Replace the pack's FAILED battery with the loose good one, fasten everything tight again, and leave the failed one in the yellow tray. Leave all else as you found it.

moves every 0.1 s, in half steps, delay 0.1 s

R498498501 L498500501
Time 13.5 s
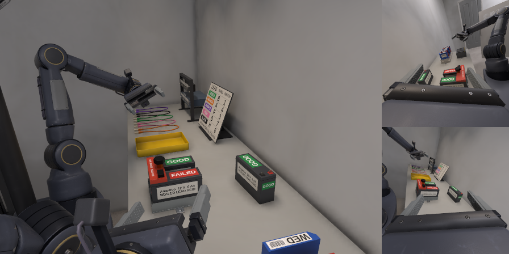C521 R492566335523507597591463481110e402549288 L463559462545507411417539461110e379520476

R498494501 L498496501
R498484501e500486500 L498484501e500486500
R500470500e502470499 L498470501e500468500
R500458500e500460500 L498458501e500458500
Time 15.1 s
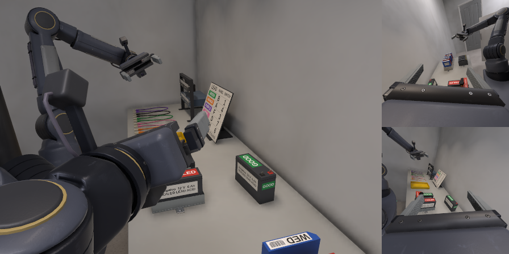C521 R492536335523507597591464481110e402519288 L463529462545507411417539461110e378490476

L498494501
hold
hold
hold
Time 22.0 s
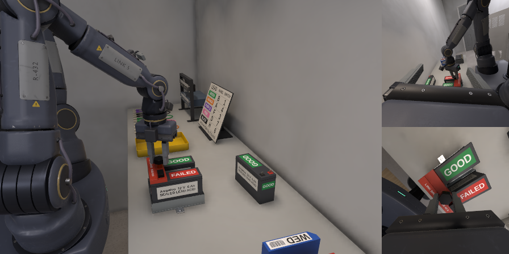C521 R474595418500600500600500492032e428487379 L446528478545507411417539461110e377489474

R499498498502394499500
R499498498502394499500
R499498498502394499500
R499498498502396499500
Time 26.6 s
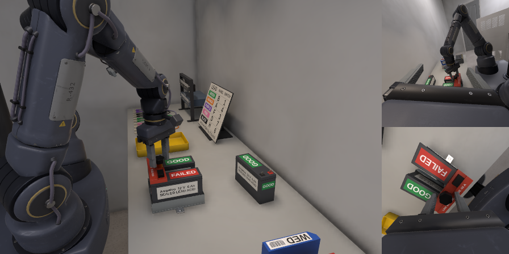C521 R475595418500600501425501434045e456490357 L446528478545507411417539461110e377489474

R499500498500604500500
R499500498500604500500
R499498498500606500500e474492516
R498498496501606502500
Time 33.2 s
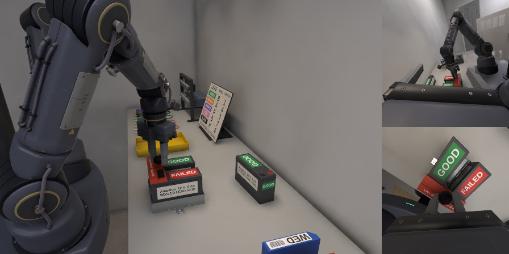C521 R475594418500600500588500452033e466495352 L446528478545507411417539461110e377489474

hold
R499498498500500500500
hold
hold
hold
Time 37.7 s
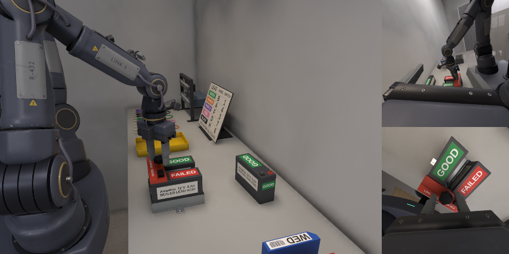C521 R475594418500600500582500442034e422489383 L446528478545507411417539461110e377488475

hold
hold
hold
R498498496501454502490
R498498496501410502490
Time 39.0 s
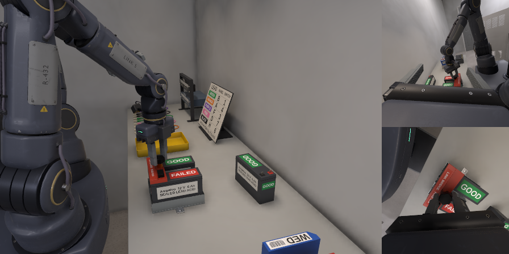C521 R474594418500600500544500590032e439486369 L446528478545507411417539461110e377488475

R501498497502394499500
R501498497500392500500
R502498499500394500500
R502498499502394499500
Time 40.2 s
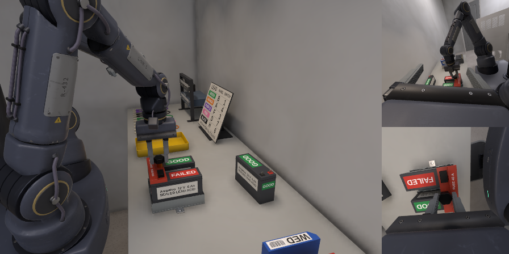C521 R475594418500600500407500463032e454489358 L446528477545507411417539461110e377489474

R498498501502396499500
R498498501503396501500
R497498499500394500500
R497498499502394499500
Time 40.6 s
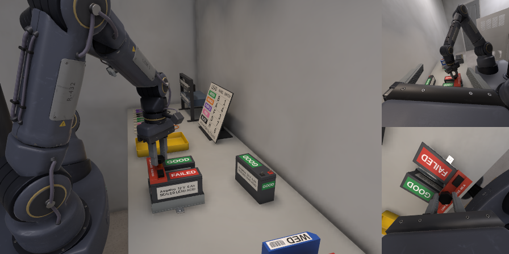C521 R475594418500600500462500407032e458491356 L446528477545507411417539461110e377489474

R497498499503394501500e513506491
R497498499500392500500
R497498499500394500500
R497498499503396501500
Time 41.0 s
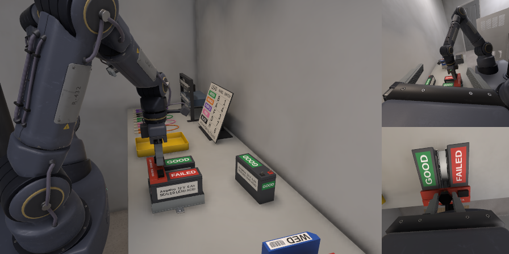C521 R475594418500600500540500408032e462492354 L446528478545507411417539461110e377488474

R499498498503396501500
R499498498500400500513
R499498498500438500500
hold
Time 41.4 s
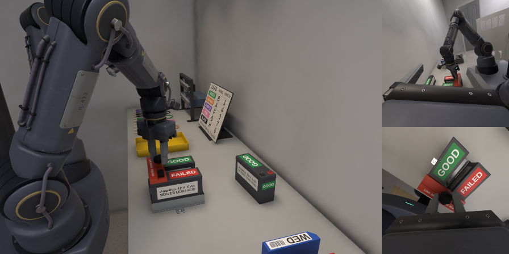C521 R475594418500600500588500452039e466494352 L446528478545507411417539461110e377488474

hold
hold
hold
R498500496500544500500
R498500496500588500500
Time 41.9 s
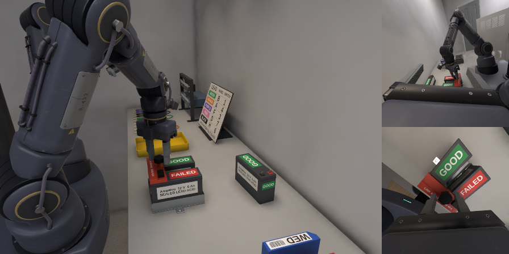C521 R475594418500600500581500442045e465494352 L446528478545507411417539461110e377488474

R497498499500604500500
R497498499500604500500
R499498498500604500500
R498500496500606500500
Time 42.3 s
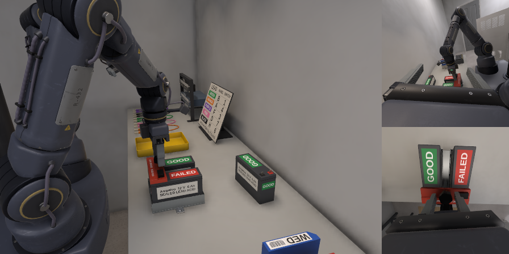C521 R475594418500600500516500401045e461492354 L446528478545507411417539461110e377488474

R499500498500606500500
R499498498500606500500
R499498498500608500500e475490513
R498500496500606500500
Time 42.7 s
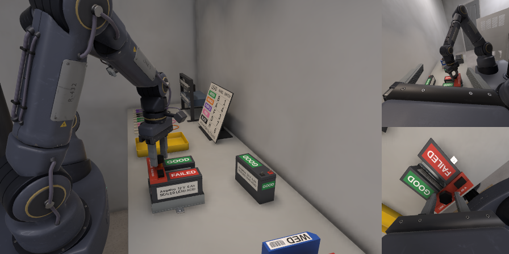C521 R475594418499600500441500420045e456490357 L446528478545507411417539461110e377488474

R499500498500608500500
R499500498500604500500
R499498498500604500500
R496498497500606500500
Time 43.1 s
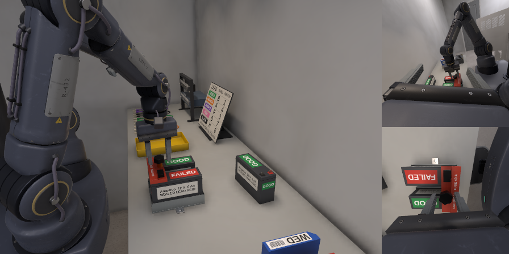C521 R475594418500600500401500488045e452488359 L446528478545507411417539461110e377489474

R499498498500604500500
R499500498500606500500
R499500498501608502500
R498500496501606502500
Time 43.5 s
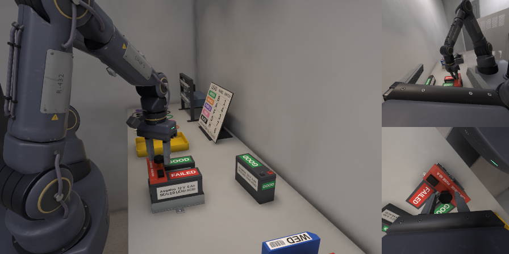C521 R475594418500600501422499563045e448487362 L446528478545507411417539461110e377489474

R498498496500604500500e474494519
R498498496500608500500
R497500499500606500500
R499500498500604500500
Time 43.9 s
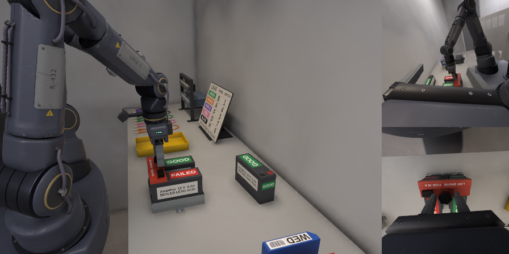C521 R475594418500600501491499600045e443486366 L446528478545507411417539461110e377488475

R499498498500606500500
R498498496500606500500
R498500496500604500500
R499500498501606502500
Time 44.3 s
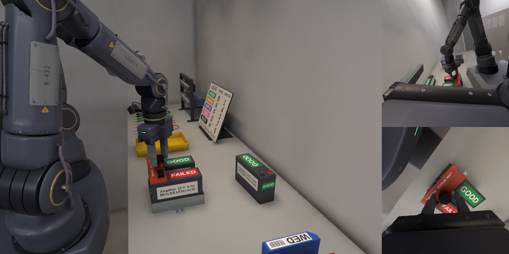C521 R475594418500600500565500576045e437486370 L446528478545507411417539461110e377488475

R499500498501606502500
R498498496500604500500e462504531
R498498496500604500500
R497500499500604500500
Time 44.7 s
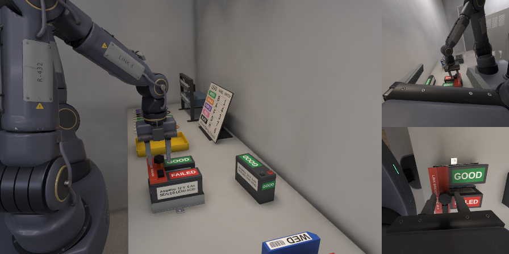C521 R475594418500600501600500506045e429487376 L446528478545507411417539461110e377488475

R499500498500604500500
R499498498500598500500
R498498496500562500500
R498500496500522500500
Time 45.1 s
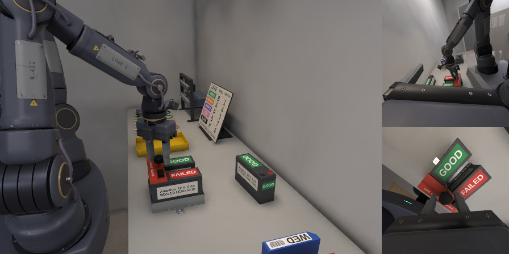C521 R474594418500600500583500444045e422489383 L446528478545507411417539461110e377488475

hold
R501500497500500500473
R501500497500498500500
hold
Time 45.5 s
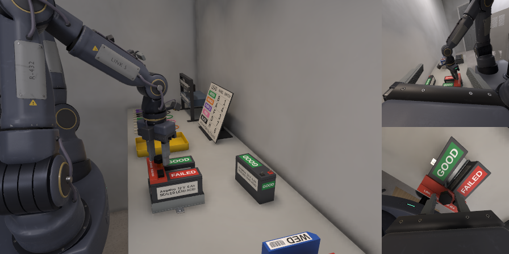C521 R475594418500600500582500443045e423489383 L446528478545507411417539461110e377488475

R498498496
hold
hold
hold
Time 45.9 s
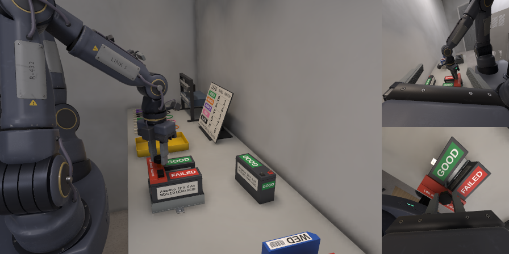C521 R475594418500600500582500443032e422489383 L446528478545507411417539461110e377488475

hold
R499498498500456500490
R498498496500412500490
R498496496500396500490
R498496496500394500500
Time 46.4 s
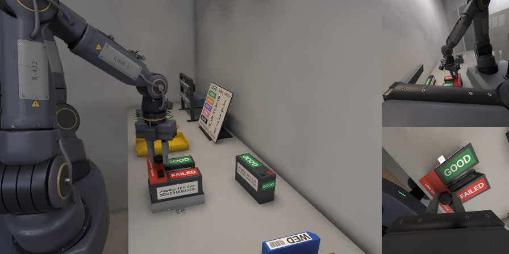C521 R474594418500600500600500502032e428487378 L446528478545507411417539461110e377488475

R499494498500394500500
R499494498500396500500
R501492497500396500500
R501492497500392500500
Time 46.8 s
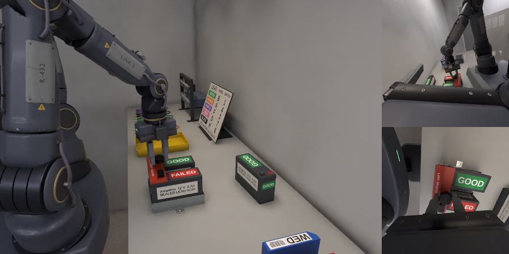C521 R474594418500600500568500573032e435486372 L446528478545507411417539461110e377488475

R501492497500394500500
R501492497500396500500
R501492497500394500500
R501492497500396500500
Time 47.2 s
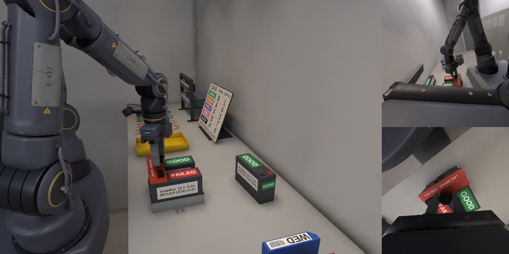C521 R474594418500600500505500600032e442486367 L446528478545507411417539461110e377488475

R501492497500396500500
R502492499500392500500
R500492500500394500500
R500492500500396500500
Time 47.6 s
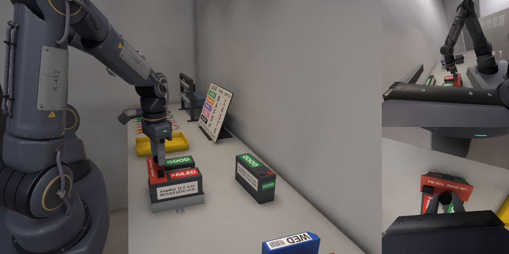C521 R474594418500600500425500567032e447487363 L446528477545507411417539461110e377488475

R500492500500394500500
R500492500500392500500
R500492500500392500500e513504486
R500492500500394500500e511504487
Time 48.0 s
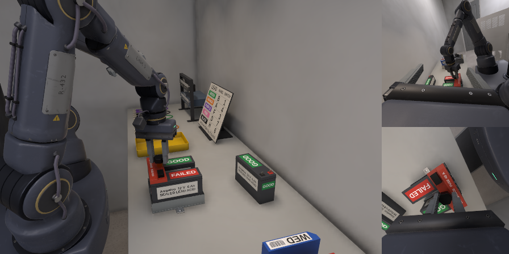C521 R475594418500600500400500491032e451488360 L446528478545507411417539461110e377488475

R500492500500396500500e516506487
R500492500500396500500e518506486
R500492500500396500500e516506487
R497492499500396500500e516506487
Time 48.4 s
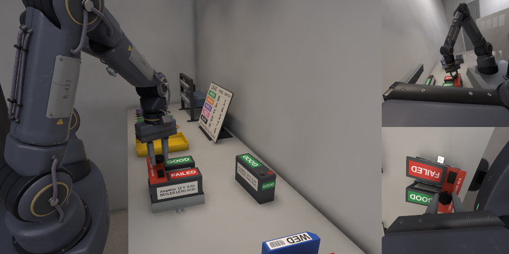C521 R475594418500600500428500430032e455490357 L446528478545507411417539461110e377489474

R497492499500392500500e518506488
R497492499500394500500e518506488
R497492499500394500500e517506489
R497492499500394500500
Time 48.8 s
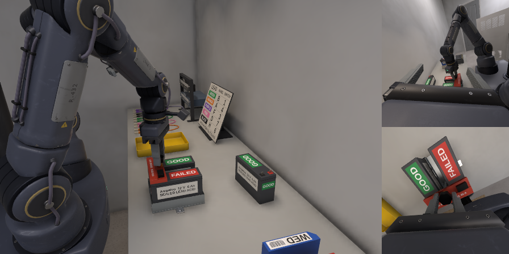C521 R475594418500600500501500400032e459491355 L446528478545507411417539461110e377488474

R499492498500394500500
R499492498500396500500
R499492498500396500500
R499492498500402500500
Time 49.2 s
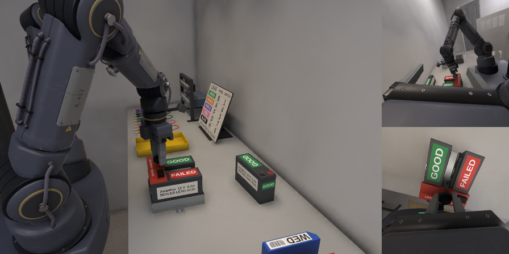C521 R475593418500600500573500431032e464493352 L446528478545507411417539461110e377488474

R498498496500438500500
hold
hold
hold
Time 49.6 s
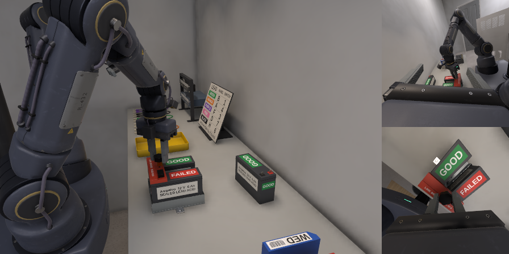C521 R475593418500600500588500453032e465494351 L446528478545507411417539461110e377488474

R502478495500504500500
R509458491500508500500
R533460476500520500500
R554476465500530500500
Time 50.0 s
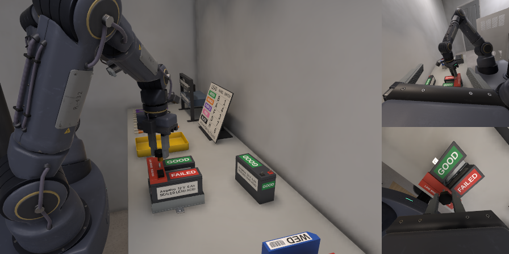C521 R480586415500600500583500444032e462493348 L446528478545507411417539461110e377488474

R563488460500536500500
R557496463500536500500
R552498466500536500500
R550498467500538500500
